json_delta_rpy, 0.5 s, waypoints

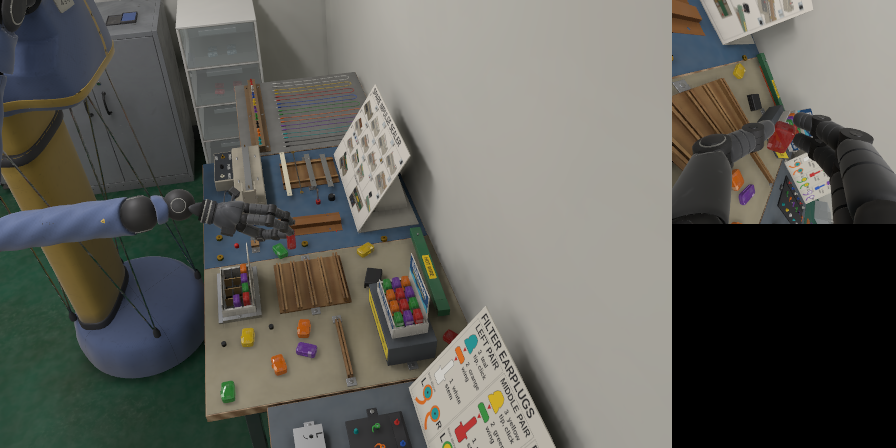R 724 -502 218, 93 2 -36, 34 -34 88, 24, tips 0 -24 177, 15 21 178, -15 23 178. Base. Camera 889 -1562 1188, -2 74 -67, 100 0 -3

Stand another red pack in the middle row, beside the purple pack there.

{"arm": {"position": {"x": -100.0, "y": -24.9, "z": -17.6}, "rotation": {"roll": 36.1, "pitch": 0.9, "yaw": -8.4}, "grip": 0.13, "thumb": {"thumb_x": 0.0, "thumb_y": 1.9, "thumb_z": -0.6}, "index": {"index_x": 0.0, "index_y": 1.0, "index_z": 0.0}, "middle": {"middle_x": 0.0, "middle_y": -3.7, "middle_z": -0.9}}, "base": {"forward": 0.0, "left": 0.6, "turn_left": 0.0}}
